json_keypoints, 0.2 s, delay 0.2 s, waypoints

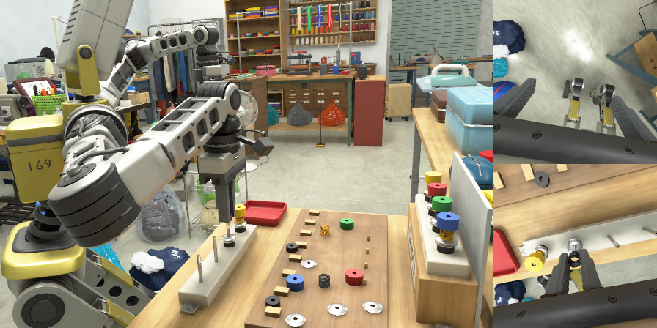R 248 -354 88, 0 0 -100, -65 -76 0, 16. L 404 199 212, 0 0 -100, 0 -100 0, 110. Base. Camera 32 -1014 377, 35 89 -27, 92 -38 -6
{"right": {"points": [248.4, -353.6, 207.7, 259.9, -339.7, 87.7, 236.3, -367.5, 87.7]}, "left": {"points": [403.7, 199.2, 332.0, 403.7, 134.0, 212.1, 403.6, 264.0, 211.9]}, "base": [0.0, 0.0, 0.000]}

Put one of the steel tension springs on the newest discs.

{"right": {"points": [248.5, -353.9, 193.7, 254.6, -345.9, 73.7, 241.6, -361.3, 73.7]}, "left": {"points": [403.8, 199.4, 332.7, 403.8, 134.2, 212.8, 403.7, 264.2, 212.6]}, "base": [-0.1, -0.2, -0.001]}
